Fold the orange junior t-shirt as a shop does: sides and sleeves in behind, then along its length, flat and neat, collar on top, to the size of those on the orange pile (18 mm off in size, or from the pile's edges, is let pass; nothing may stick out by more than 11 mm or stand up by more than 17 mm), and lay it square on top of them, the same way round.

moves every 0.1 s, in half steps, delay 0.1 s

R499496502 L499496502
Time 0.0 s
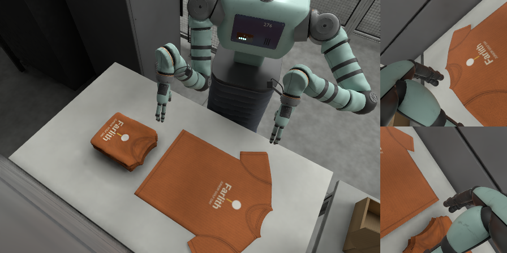C558 R481700396500600500472500404080t513490603i518589604m503590605e517715446 L582699373500600500528500596081t513510603i518411604m503410605e659681393

B501504495
B502514481
R504498501 B504525463
L511500499 B507535449
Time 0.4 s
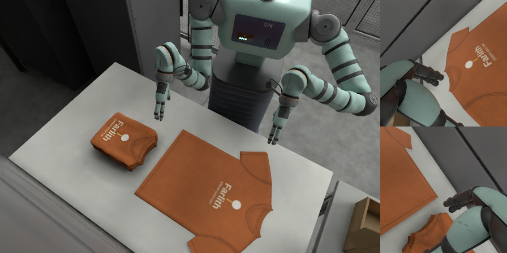C558 R480700398501600500468500405080t513490603i518589604m503590605e519715446 L580699372501600500532500595081t513510603i518411604m503410605e659681389

B508541442
B508541441
B507537447
B506529459
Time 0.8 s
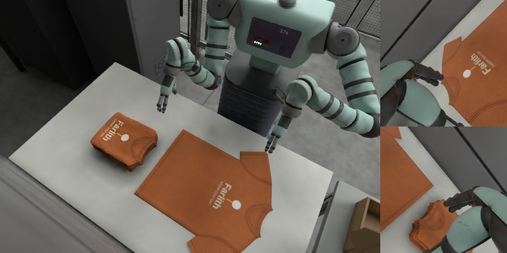C558 R485700406500600500452500412080t513490603i518589604m503590605e528715448 L578699363500600500548500588081t513510603i518411604m503410605e657681369

B503517476
hold
hold
hold
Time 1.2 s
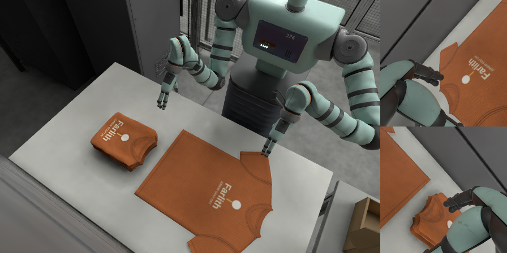C558 R484700410500600500447500415080t513490603i518589604m503590605e533715448 L575699360500600500553500585081t513510603i518411604m503410605e654681358

hold
hold
hold
hold
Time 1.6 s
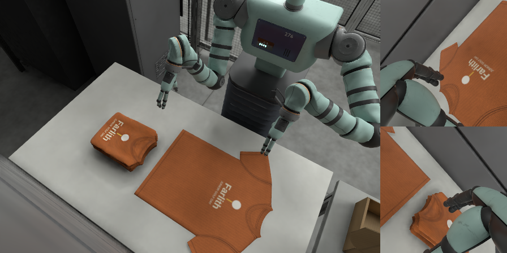C558 R485700410500600500447500415080t513490603i518589604m503590605e533715448 L575699360500600500553500585081t513510603i518411604m503410605e654681359

hold
hold
hold
R501500502 L501500502e501494496
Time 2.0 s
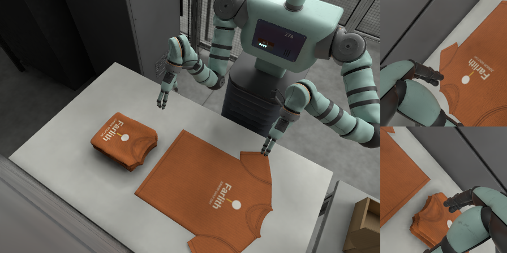C558 R485700410500600500447500415080t513490603i518589604m503590605e533715448 L575699361500600500553500585081t513510603i518411604m503410605e655681359

R502512501e488520507 L500512500e508478486
R500530500e494534498 L500528500e509476478
R498544501e511540483 L499542502e507488477
R498552501501500498500e518544482 L499550502502500501500e504500480
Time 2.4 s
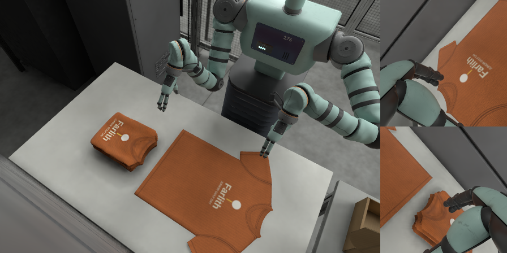C558 R485706410500600500447500415080t513490603i518589604m503590605e532719449 L575705360500600499553500585081t513510603i518411604m503410605e656678356

R500554500502500499500e511546491 L500546500e501508484
R501556498504500499500e502550499 L501540502e498514485
R499554498505500497500e499548496 L501536504e496516484
R498554499e497548495 L499532502e494516484
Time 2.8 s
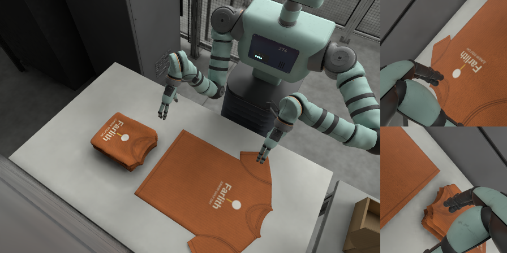C558 R484719409501600503447503415080t513490603i518589604m503590605e534730447 L575716360500600500553500585081t513510603i518411604m503410605e657679352

R496558499503500497500e496552499 L499534502e494516484
R496558499505500497500e497550497 L501534502e492514483
R499544498e504540480 L501522502e492504483
R500522500502500499500e508522473 L501506504498500499500e493492488
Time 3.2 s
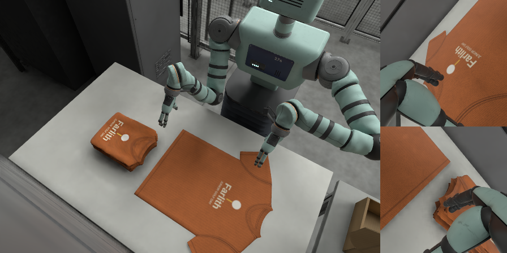C558 R484733408504600506447507415080t513490603i518589604m503590605e535743445 L575724360500600500553500585081t513510603i518411604m503410605e655683348

Le495490494
hold
hold
hold
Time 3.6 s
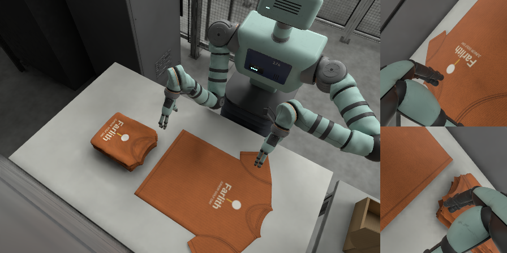C558 R484734408504600507447508415080t513490603i518589604m503590605e536743442 L575724360500600499553500585081t513510603i518411604m503410605e655681347

hold
R499494498498500501500
R498476485492500506500
R498450466485498510500e460498501
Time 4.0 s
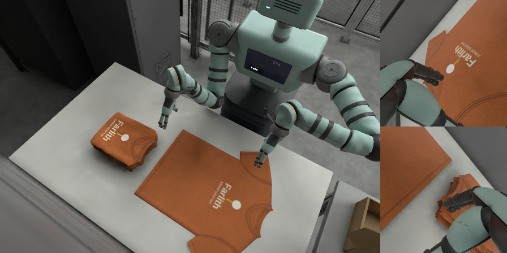C558 R484733407503600505447506415080t513490603i518589604m503590605e535743443 L575724360500600500553500585081t513510603i518411604m503410605e655681347

R501424446476494516500e437492500
R513404429471492521500e418486503
R532394420467488521500e398478507
R554396418467480519500e384466512
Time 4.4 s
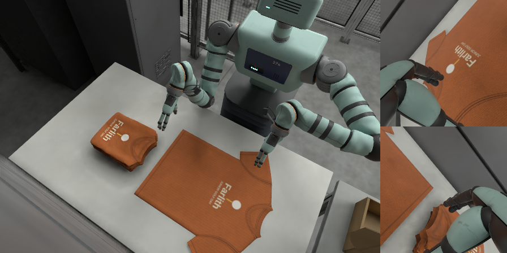C558 R486712390488598484453480414080t513490603i518589604m503590605e518739442 L575724360500600500553500585081t513510603i518411604m503410605e655681347

R575414424472476517500e376452518
R586448436480474513500e371436528
R583490452492476506500e374424538
R567532472504480499500e383412545
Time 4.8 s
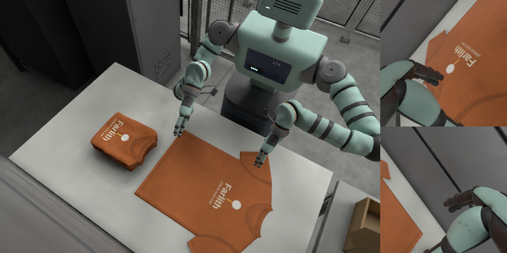C558 R503701375481593469471465411080t513490603i518589604m503590605e491726447 L575724360500600500553500585081t513510603i518411604m503410605e655681347

R540566493513488491500e394406554
R509588513521500485500e409404561
R478594531524512482500e427404564
R455590545525520480500e443412567
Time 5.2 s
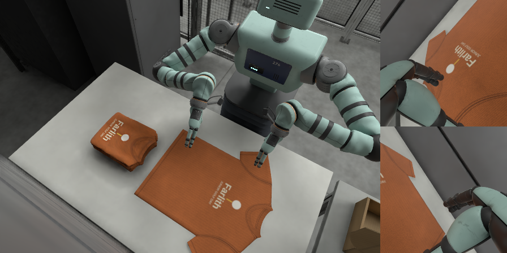C558 R506719376488598483469480407080t513490603i518589604m503590605e472705459 L575724360500600500553500585081t513510603i518411604m503410605e655681347

R443578552522524482500e457422562
R443562552520526483500e472436552
R452544544515524486500e482452540
R466524532509518492500e490468526
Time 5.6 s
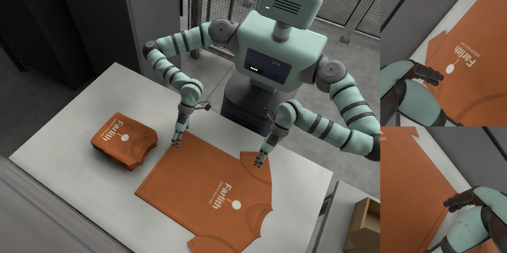C558 R494734387498600498451497413080t513490603i518589604m503590605e465691471 L575724360500600500553500585081t513510603i518411604m503410605e655681347

R484510518e497484512
R496502507502502499500
hold
hold
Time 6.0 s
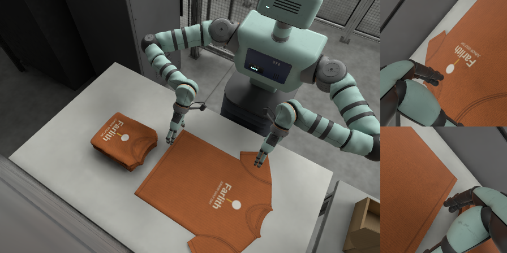C558 R492736390500600500447500415080t513490603i518589604m503590605e464688473 L575724360500600500553500585081t513510603i518411604m503410605e655681347

R502496501
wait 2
R504494501
hold
R503494503
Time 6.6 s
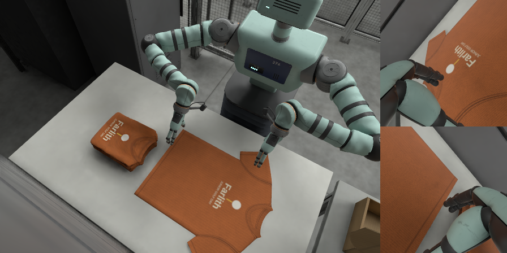C558 R492736389500600500447500415080t513490603i518589604m503590605e464688473 L575724360500600500553500585081t513510603i518411604m503410605e655681347

hold
hold
R502502501t500501501i500499501m500498500 L504506493t500499500i500501500m500502500
R502508501t500507501i500493501m500493500 L507514483t500493501i500507501m500507500
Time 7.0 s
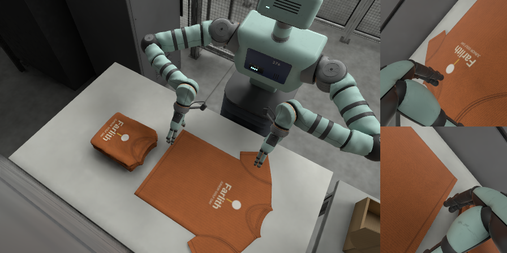C558 R492735390500600500447500415080t513490603i518589604m503590605e464688473 L575725360500600500553500585081t513510603i518411604m503410605e655681347

R502510501t500511501i500488501m500488500 L509520476t500489501i500512501m500512500
R501512502t500515501i500490500m500488500 L510524472t500485501i500514501m500512500
R501514502t500513500i500494499m500488500 L511526470t500487500i500512500m500512500
R499516502t500511500i500493499m500489500 L512528468t500492500i500505500
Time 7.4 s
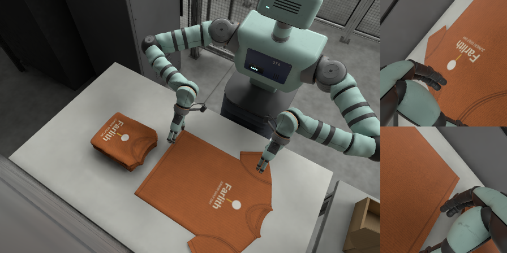C558 R492739390500600500447500415061t513503605i518576606m503577605e464690473 L577730354500600500553500585061t513497605i518425606m504423605e659684348

R499516502t500505500i500497500m500495500 L511530464t500490500i500506500
R501516502t500503500i500496500m500496500 L511532462499500502500t500497500i500501500
R502518501t499500500i501500500m500499500 L513532462t500496500i500502500m500502500
R502518501t500507500i500496500m500497500 L513532464t501483497i500511499m500507499
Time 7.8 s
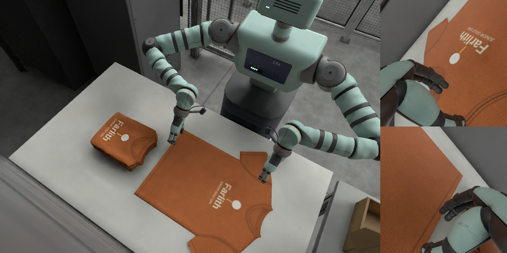C558 R492743390500600500447500415047t513510605i518571606m504569605e465693473 L580738345500600500553500585046t513489605i518430606m504429605e666689351

R501516502t500501500i500499500m500499500 L510530465t500501500i500502500m500502500
R501514502t500504500i500498500m500498500 L510530465t500504500m500501500
R499514502t500498500i500498500m500500499 L512528468
R500514500m500500499 L510524472
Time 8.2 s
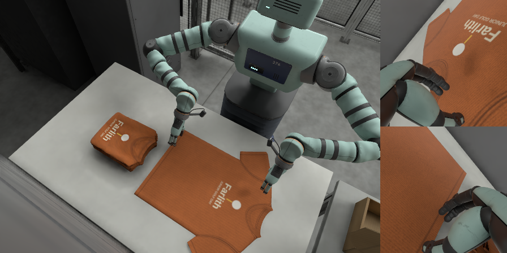C558 R492747390500600500447500415042t513513605i518569606m504567605e465696473 L582746337500600500553500585042t513487604i518433606m504432605e669692353

R502510501m500501500 L509520476
R501508502 L506516481
L503508490
L502500499500500500500
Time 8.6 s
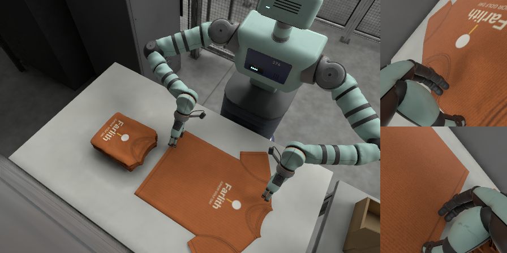C558 R492750389500600500447500415043t513512605i518568606m504568605e466697473 L583750332500600500553500585043t513488604i518433606m504432605e670693354

hold
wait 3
L501496502
L501494504
hold
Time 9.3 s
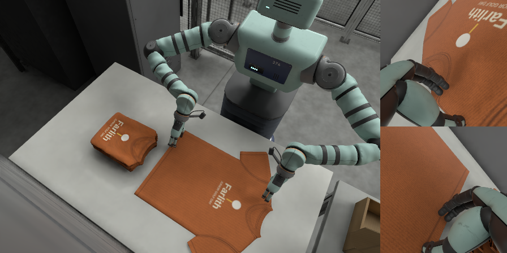C558 R492750389500600500447500415044t513512605i518568606m504568605e466697473 L583749332500600500553500585043t513488604i518433606m504432605e670693354

hold
hold
R501502502 L500502500
R501510502 L500510500
R501514502 L500514500
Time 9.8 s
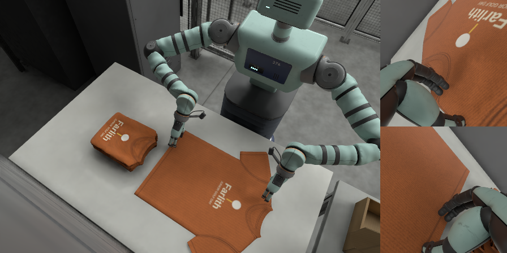C558 R492751390500600500447500415044t513512605i518568606m504568605e466698473 L583751332500600500553500585043t513488604i518433606m504432605e670694354

R502510501 L500508500
hold
hold
L501498502
R501500502 L501500502
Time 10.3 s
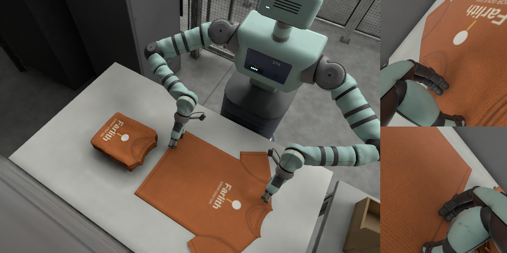C558 R492753389500600500447500415044t513512605i518568606m504568605e466699473 L583752332500600500553500585043t513488604i518433606m504432605e669695354

hold
R499500502
L499498502
R501498502 L499500502
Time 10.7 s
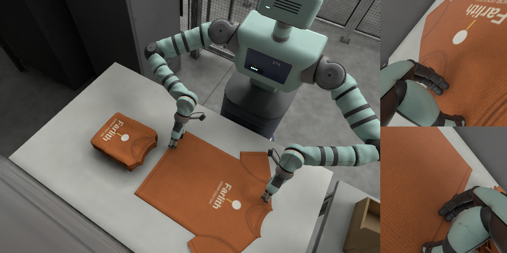C558 R492753389500600500447500415044t513512605i518568606m504568605e466699473 L583753332500600500553500585043t513488604i518433606m504432605e669695354

R501500502
hold
hold
hold
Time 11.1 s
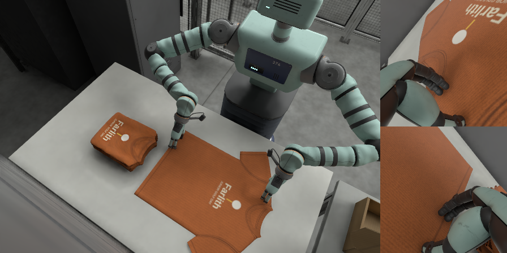C558 R492754390500600500447500415044t513512605i518568606m504568605e466699473 L583753332500600500553500585043t513488604i518433606m504432605e669696354

L502500501
R499500502 L502502501
L501502502
R501500502
R501502502i500500499 L499500502
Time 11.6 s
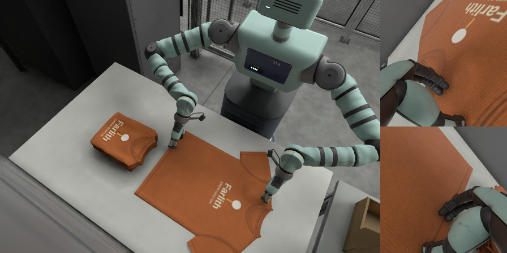C558 R492754390500600500447500415044t513512605i518568606m504568605e466700474 L583754332500600500553500585044t513488604i518432606m504432605e669696354

Rm500499500
Rt500499500 L501500502
R500502500 L501502502
hold
Ri500500501
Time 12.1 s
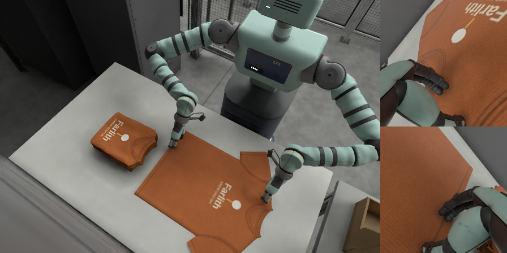C558 R492754389500600500447500415043t513511605i518568605m504567605e466700473 L583754332500600499553501585044t513488604i518432606m504432605e669696354

Rt500499500m500500501
R501502502 L499502502t500501500i500500499
hold
Lm500501501
hold
Ri499500500
Li500500501
L501502502502500501500t499501501
Lm500500501
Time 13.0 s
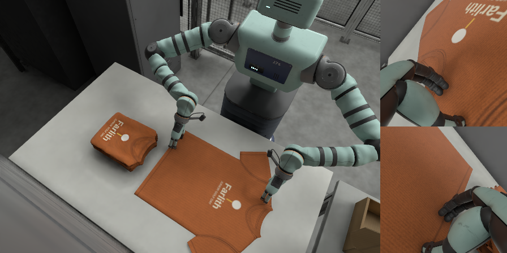C558 R492754390500600500447500415044t513511605i517568605m504568605e466700473 L583754332500600499553501585044t513489604i518433605m503433605e669696354

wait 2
Ri501500500
Rt500503500i501496500m500496500 Lt500498500i500503500m500504500
Rt500505500i500495500m500495500 Lt500496500i500505500m500506500
Ri500495500m500495500 Li500505500
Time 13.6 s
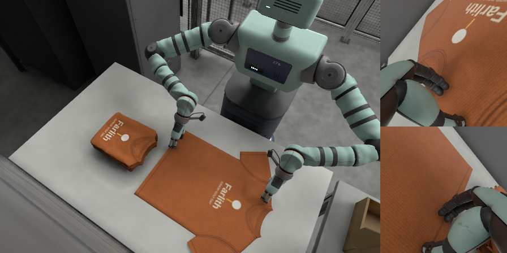C558 R492754390500600500447500415042t513512605i518566605m504566605e466700473 L583754332499600500553501585042t513489605i518434606m504434606e669696354

Rt500505500i500495500m500495500 Lt500495500i500505500m500506500
Rt500504500i500494500m500495500 Lt500495499i500506500m500506500
Rt500504500i500494500m500495500 L499502502t500494499i500506500m500505500
Rt500505500i500494500m500495500 Lt500494500i500506500m500505500
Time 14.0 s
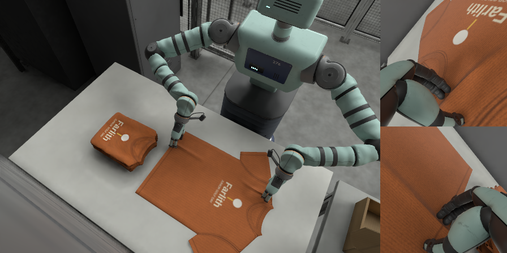C558 R492754390500600500447500415031t513516605i518560606m504560605e466700473 L583754332500600500553500585031t513485605i518441606m504441605e669696354

Rt500505500i500494500m500495500 Lt500495500i500506500m500505500
Rt500505500i500494500m500495500 Lt500495500i500506500m500505500
Rt500505500i500494500m500495500 Lt500494500i500506500m500505500
Rt500506500i500494500m500495500 Lt500494500i500506500m500505500
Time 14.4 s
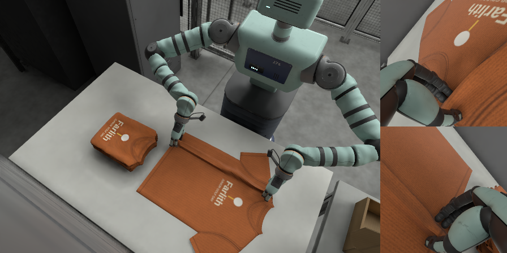C558 R492754390500600500447500415021t513520605i518554606m504554605e466700473 L583754332499600500553500585020t513479605i518447606m504447605e669696354

Rt500506500i500494500m500495500 Lt500494500i500506500m500505500
Rt500506500i500493500m500495500 Lt500494500i500507500m500505500
Rt500506499i500493499m500495500 Lt500494500i500507500m500505500
Rt500506500i500493499m500495500 Lt500493500i500508499m500505500
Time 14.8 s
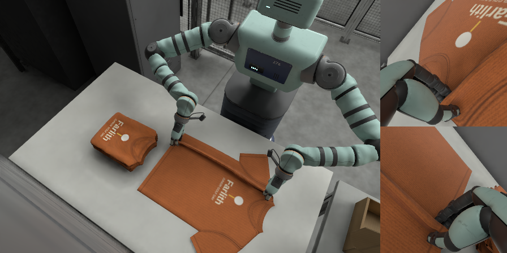C558 R492754390500600500447500415007t513527605i518546606m504547605e466700473 L583754332499600500553500585006t513473605i518455606m504453606e669696354

Rt500506500i500493499m500495500 Lt499493500i500507498m500505500
Rt500506500m500495500 L502502501t499496499m500506500
R500502500t500503499i500494498m500494500 L502502501m500506499
Ri500497499m500494499 Lt500485495i499507497m500504497
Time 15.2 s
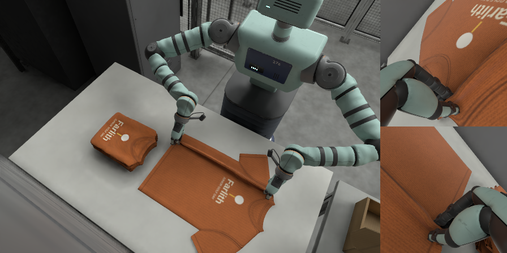C558 R492754389500600500447500415002t513528606i518542605m504544606e466700473 L583754332500600500553500585002t513472606i518458605m503458606e669696354

Rt501514496i499493497m500496498 Lt502470488i497516492m501507495
Rt503530488i497484492m501493495 Lt505458477i496524486m501512492
Rt505542478i496476486m501488492 Lt505457474i496527484
Rt506543474i496475484m501486491 L499500502m500514492
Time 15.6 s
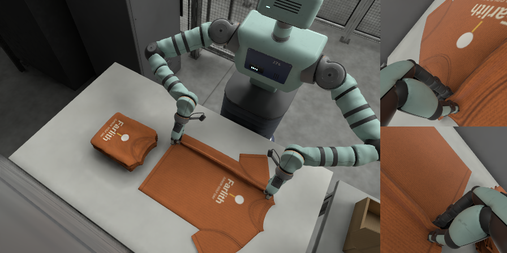C558 R492754389500600500447500415001t513529605i518541605m504543606e466700473 L583754332500600500553500585000t514469605i518457606m504458605e669696354

Ri496474484
R499502502 L500502500
Rt506542475
hold
Ri496473483
L501504502
R499504502
L500502500
R499502502
hold
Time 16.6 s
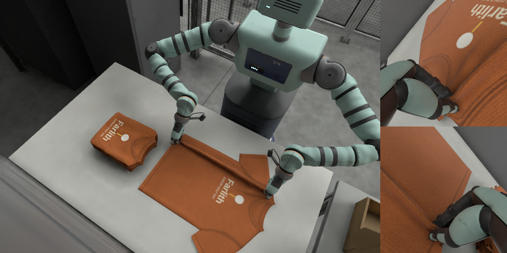C558 R492754389500600500447500415000t512529605i518541605m503543606e466700473 L583754332500600500553500585000t513469605i518457606m504458605e669696354

hold
hold
R499504502
hold
hold
R499502502
hold
hold
L501502502
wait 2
R498494499 L500494500
R497486497 L497486497
R495476494 L495476494
